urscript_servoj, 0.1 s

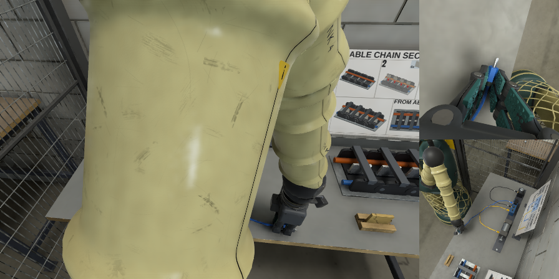R joints 155 10 -39 132 21 -24 47, 436 -522 18, 0 -1 -100, -96 28 0, 14. Torso joints 526. Camera 161 -316 651, 71 -2 -70, -5 -100 -3
servoj([2.7065, 0.1684, -0.6890, 2.3067, 0.3704, -0.4151, 0.8229])
rq_move(222)
set_torso([0.526])

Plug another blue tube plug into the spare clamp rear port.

servoj([2.7317, 0.1364, -0.6918, 2.3080, 0.3638, -0.4427, 0.8217])
rq_move(255)
